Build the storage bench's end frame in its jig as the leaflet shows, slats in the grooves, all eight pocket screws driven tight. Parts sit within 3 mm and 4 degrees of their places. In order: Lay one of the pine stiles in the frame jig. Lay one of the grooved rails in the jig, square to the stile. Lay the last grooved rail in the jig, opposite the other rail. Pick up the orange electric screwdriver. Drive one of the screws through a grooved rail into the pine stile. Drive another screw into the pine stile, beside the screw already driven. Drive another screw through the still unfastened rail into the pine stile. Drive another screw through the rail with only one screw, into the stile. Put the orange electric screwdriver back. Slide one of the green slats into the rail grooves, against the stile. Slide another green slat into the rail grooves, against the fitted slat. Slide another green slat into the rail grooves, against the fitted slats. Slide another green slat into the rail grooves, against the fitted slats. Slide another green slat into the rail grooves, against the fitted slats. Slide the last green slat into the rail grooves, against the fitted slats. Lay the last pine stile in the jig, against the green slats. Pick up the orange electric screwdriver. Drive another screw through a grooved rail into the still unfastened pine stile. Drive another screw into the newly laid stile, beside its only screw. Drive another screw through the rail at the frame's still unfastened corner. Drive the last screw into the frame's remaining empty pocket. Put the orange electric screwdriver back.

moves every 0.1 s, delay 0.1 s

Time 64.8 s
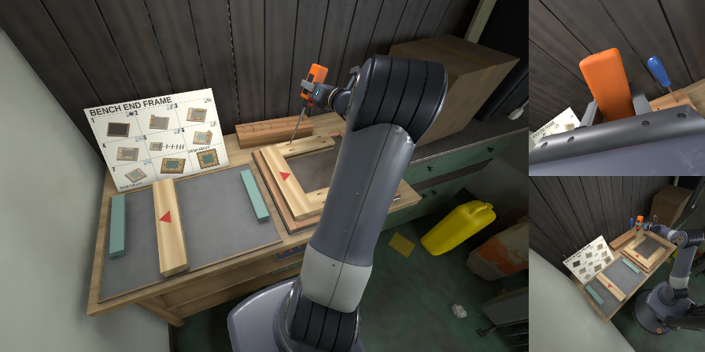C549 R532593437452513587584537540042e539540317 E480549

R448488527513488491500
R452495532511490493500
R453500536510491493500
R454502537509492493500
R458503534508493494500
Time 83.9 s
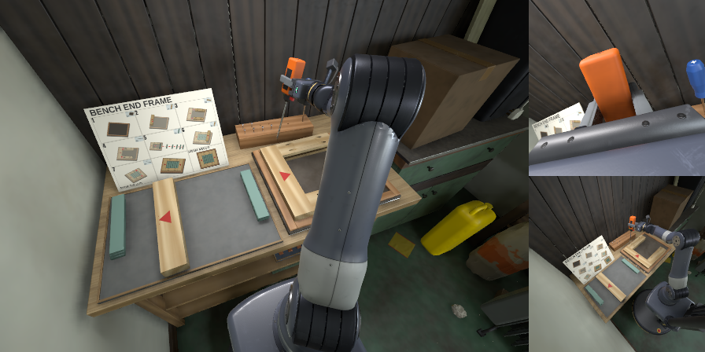C549 R514590439445508583582527551042e533541320 E480549

R452501535509492494500
R454502534509492494500
R457503532508493495500
R462504528507494495500
R473508519505496497500
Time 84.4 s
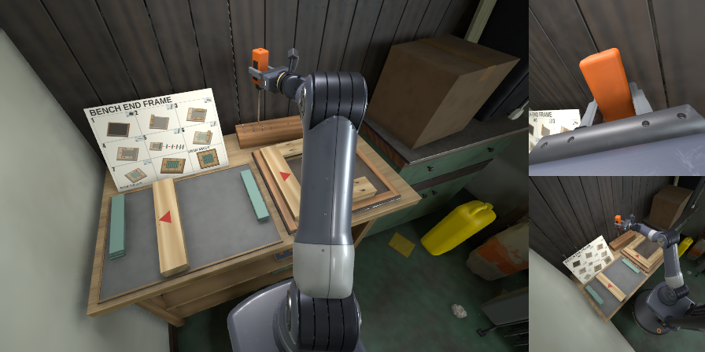C549 R488590458433501574574507567042e526554337 E480549

R486511510503498498500
R496508504
hold
R502499499500500500500
hold
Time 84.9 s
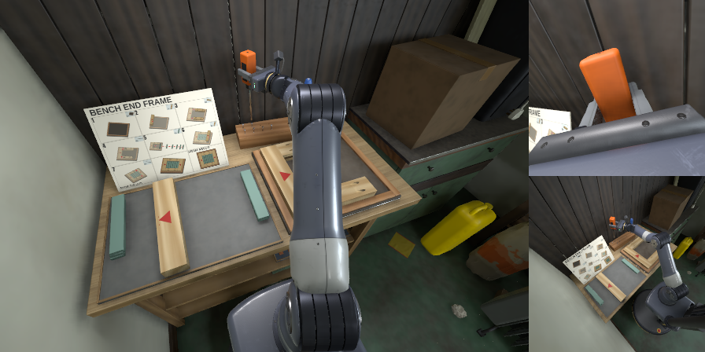C549 R479594464430500571571500570042e522561344 E480549

R501500499
R501502499
R501504498
R501505498500499501500
R501505499
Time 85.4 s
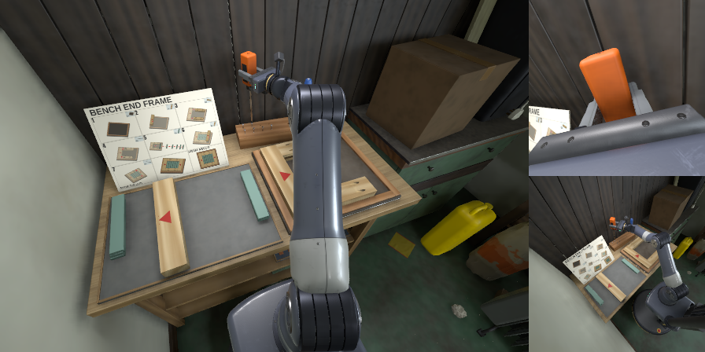C549 R480595463430500571571500570042e523562344 E480549

R501505499
R500504499
R500504499
R500505499
hold
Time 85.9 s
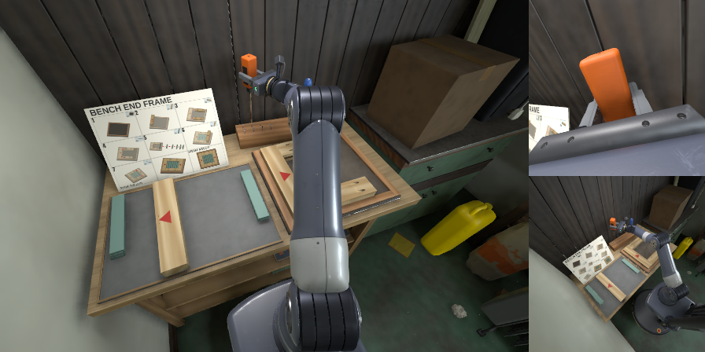C549 R480597464429499570570501571042e523563345 E480549

hold
hold
R500504500
R500500500
R500494499
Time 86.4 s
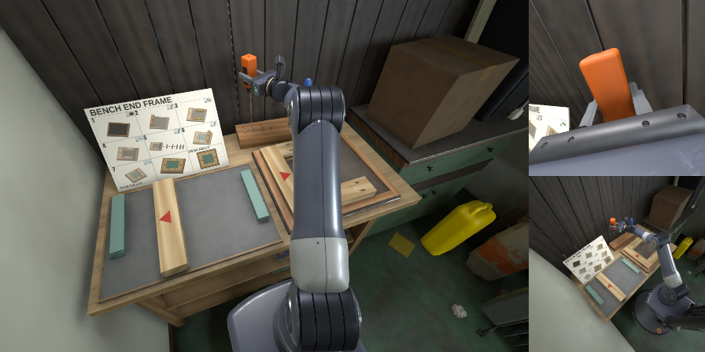C549 R480597464429499570570500571042e523563346 E480549

R501482499
R501470498
R501466498
R500468499
R500481499
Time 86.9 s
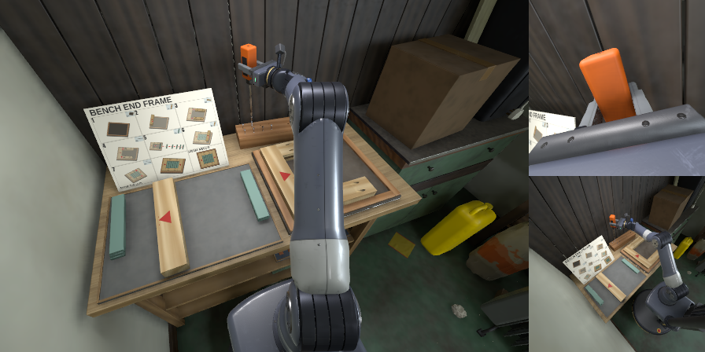C549 R480587463429500570570501571042e523559342 E480549

R500492499
hold
hold
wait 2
R501499498
R502499498
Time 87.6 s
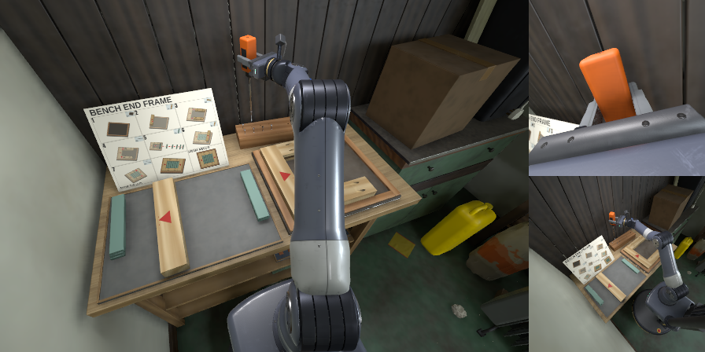C549 R480582463429500570570501571042e523558341 E480549

hold
hold
R500498498
hold
R505497494499501501500
R515495487497503502500
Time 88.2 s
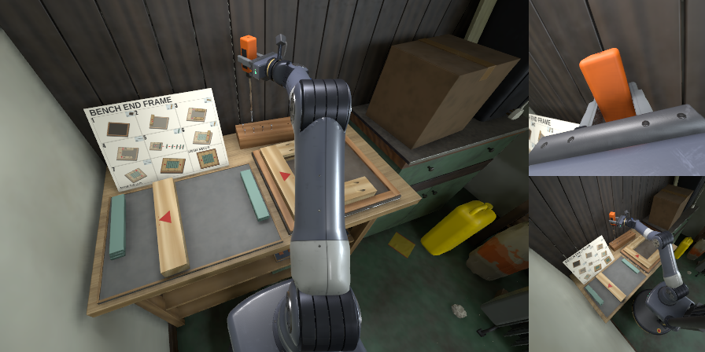C549 R480582463429500571571501571042e523558341 E480549

R527492478495505504500
R536490470493507505500
R542490465492508506500
R546491461491508506500
R548494466490509507500
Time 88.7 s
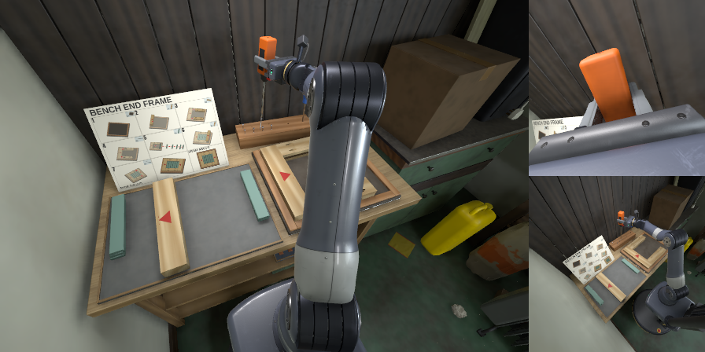C549 R496579451437502578577514562042e528545327 E480549

R548499477489510508500
R550508494487511509500
R553516512486512510500
R553523522486513510500
R553527523485514510500
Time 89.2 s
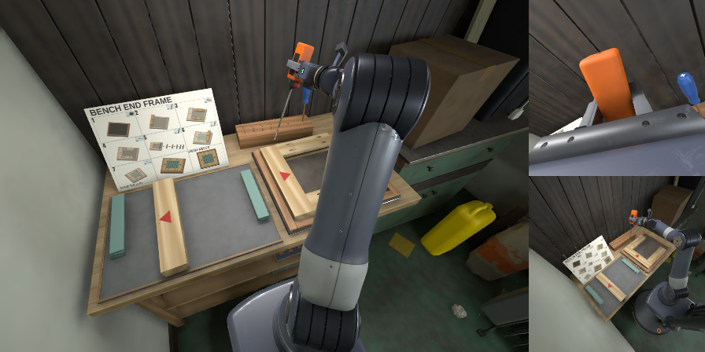C549 R526583445454514588583541537042e534539318 E480549

R553529520485515511500
R553531517485515511500
R552534514485514511500
R552536510485514510500
R552537506485515510500
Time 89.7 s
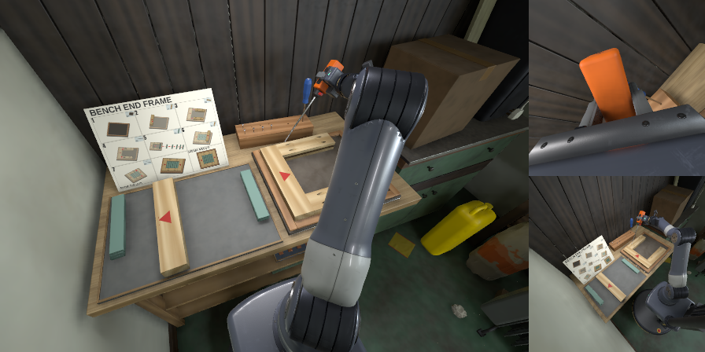C549 R554601455473533590578563500042e543548328 E480549

R550538502485515511500
R549541499484515511500
R546541495485514511500
R544541492485514511500
R539538489486514511500
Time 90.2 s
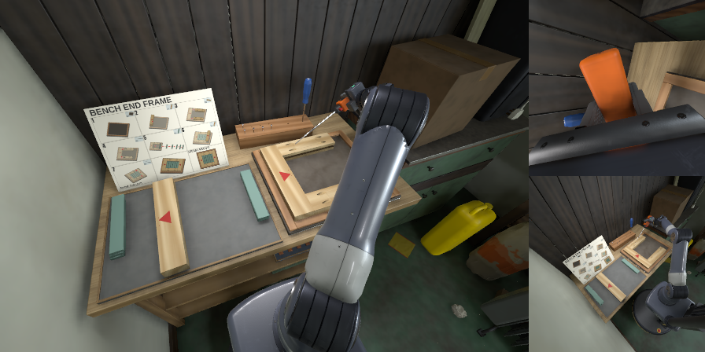C549 R581624456488555583559571461042e553559336 E480549

R532534488488512509500
R521527488491509507500
R506518490494506504500
R492513491
R487507493
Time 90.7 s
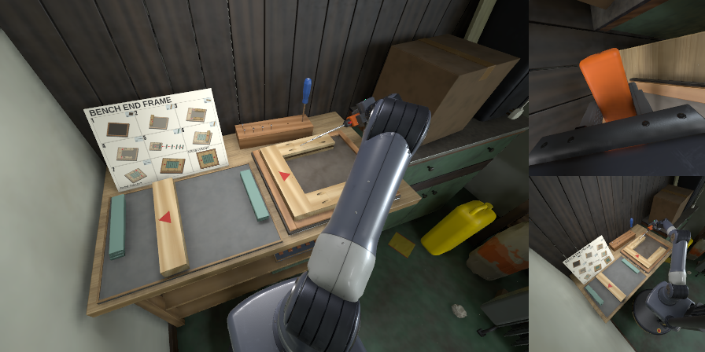C549 R592640450493568573541569440042e560567339 E480549

hold
R498499498
hold
hold
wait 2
R499497499
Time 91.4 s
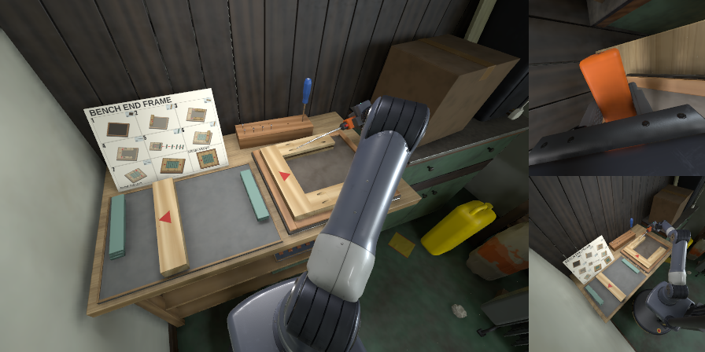C549 R589642449493568573541569440042e558566339 E480549

hold
hold
hold
R495500497
R490503496
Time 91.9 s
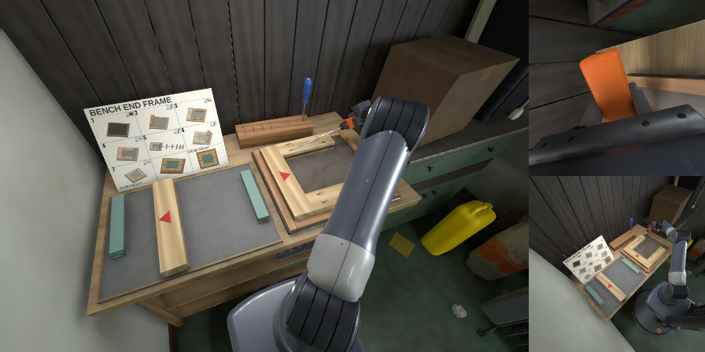C549 R589641449493568573541569440042e558565339 E480549

R486504494
R483503493
R482503493
R483503493499500501500
R485503493
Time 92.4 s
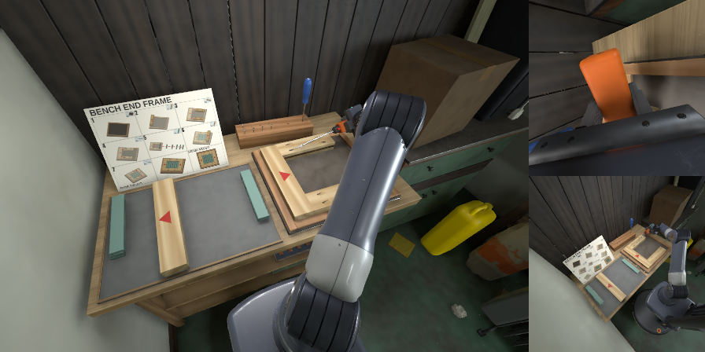C549 R581644447493568573541568440042e555562338 E480549

R485503494
R488503495
R490503495
R490502495
R490501495
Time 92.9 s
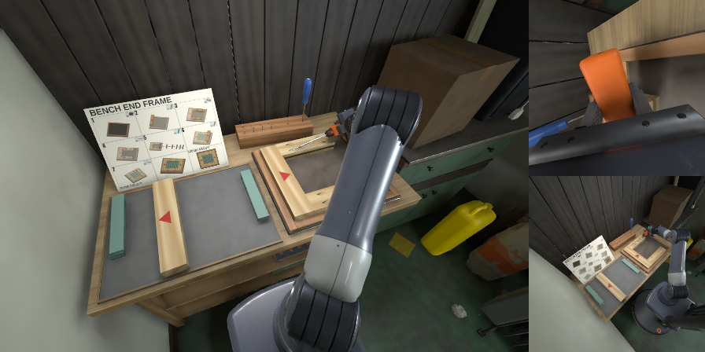C549 R574647444493569572541568439042e552560337 E480549

R490502495
R491503496
R491503496500499500500
hold
R491503497
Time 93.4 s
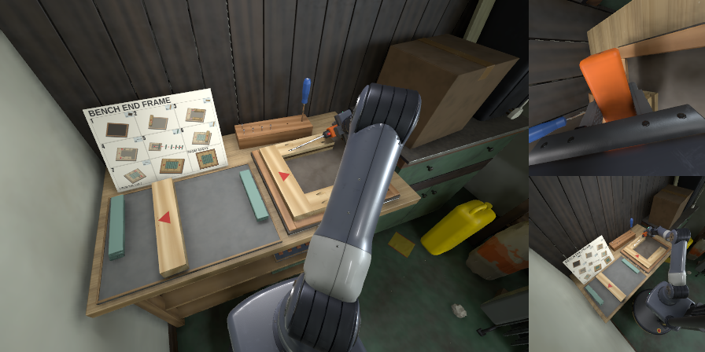C549 R572647443493568573540569440042e550559336 E480549

R490503497
hold
hold
hold
R490503497
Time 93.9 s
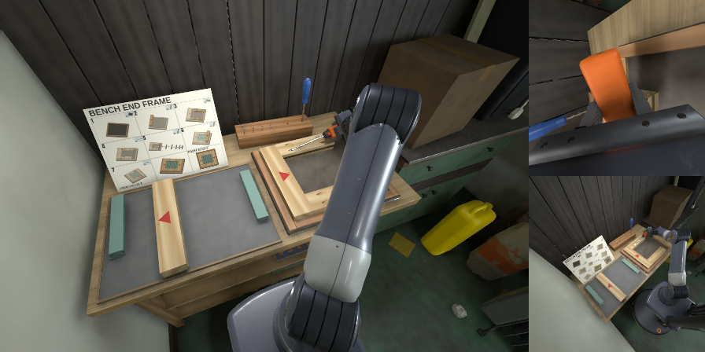C549 R572647443493568573541569440042e549558336 E480549

R490503496
hold
R490504497
R490504497
hold
